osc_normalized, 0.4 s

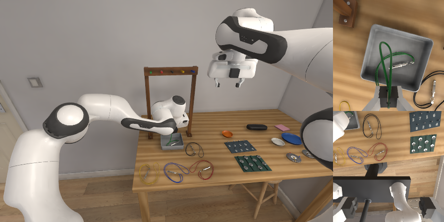R 578 -255 482, 0 0 -100, 0 -100 0, 80. L 677 8 139, 35 14 -93, 36 -93 0, 2. Camera -73 4 692, 88 4 -48, 4 -100 0

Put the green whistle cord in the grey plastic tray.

[0.000, 0.000, 0.000, 0.000, 0.000, 0.000, -1.00, 0.068, -0.181, -0.208, -0.091, 0.234, 0.002, 0.99]
